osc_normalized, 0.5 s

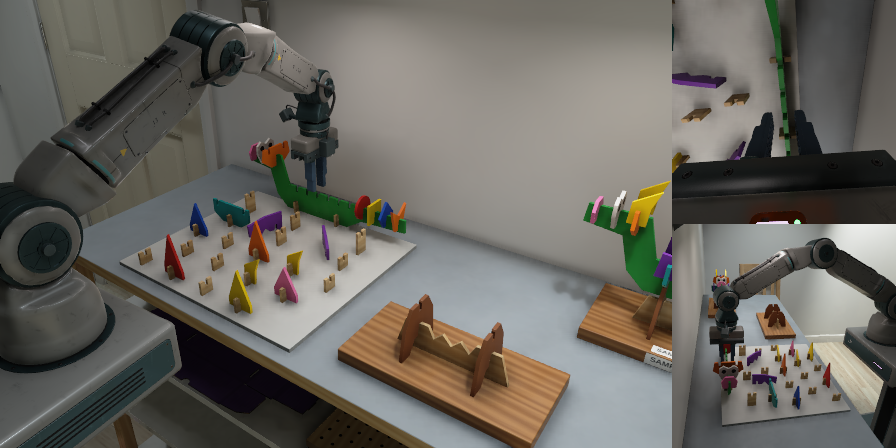R 721 13 97, 0 0 -100, 100 -6 0, 24. Base. Camera -261 -702 653, 73 49 -48, 55 -83 -2

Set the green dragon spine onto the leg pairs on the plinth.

[0.004, -0.009, -0.223, 0.000, 0.000, 0.000, 0.57, 0.000, 0.000, 0.000]
